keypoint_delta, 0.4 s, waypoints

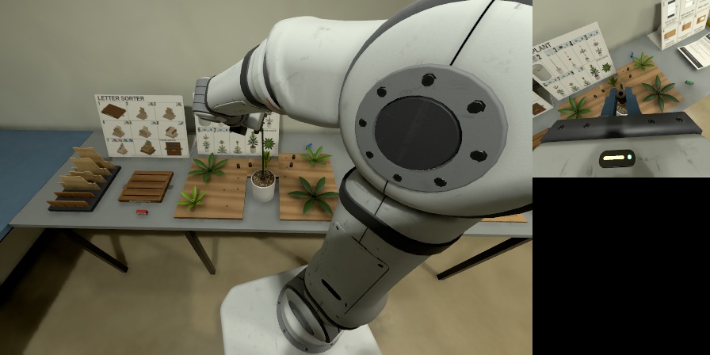R -29 358 523, 32 68 66, 90 0 -44, 15. Base. Camera 739, 0 75 66, 100 0 0

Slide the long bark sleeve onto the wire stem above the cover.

R517503534512501493485501506 B500500500
